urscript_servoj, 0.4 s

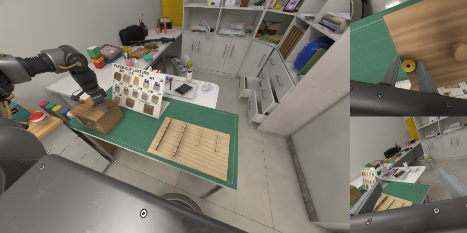R joints -39 57 65 132 -38 16 -88, 414 -438 383, 83 56 -7, 54 -83 -15, 110. L joints 112 69 -121 92 -79 7 78, 453 565 158, 1 0 -100, 55 84 0, 33. Torso joints 705. Base. Head 18 49. Camera 124 24 643, 62 20 -76, 31 -95 0
servoj([-0.6807, 0.9996, 1.1346, 2.3053, -0.6548, 0.2868, -1.5413]) # right
rq_move(0) # right
servoj([1.9578, 1.2125, -2.1112, 1.6090, -1.3845, 0.1224, 1.3611]) # left
rq_move(178) # left
set_torso([0.705])
set_base([0.000, 0.000, 0.0000])
set_head([0.3173, 0.8606])

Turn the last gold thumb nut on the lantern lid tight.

servoj([1.9562, 1.2084, -2.1121, 1.6009, -1.3896, 0.1303, 1.3556]) # left
rq_move(254) # left
set_base([0.000, 0.000, 0.0004])
set_head([0.3160, 0.8610])
